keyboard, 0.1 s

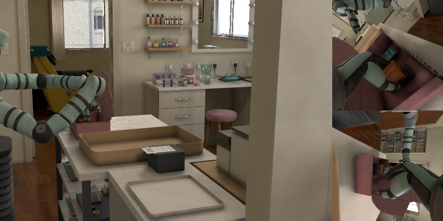R -319 411 2035, 33 77 55, -78 -11 62, 34, tips 13 15 104, 18 62 105, 4 63 105. L -407 511 2248, 0 100 -1, -34 1 94, 51, tips 14 -5 104, 18 -68 106, 3 -69 105. Base. Camera 567, 0 20 98, 100 -1 0

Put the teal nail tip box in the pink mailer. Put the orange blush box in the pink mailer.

R> d13 r5 s4 i3 q3 l4 x4 thumb 0 -1 0 L> f8 x15
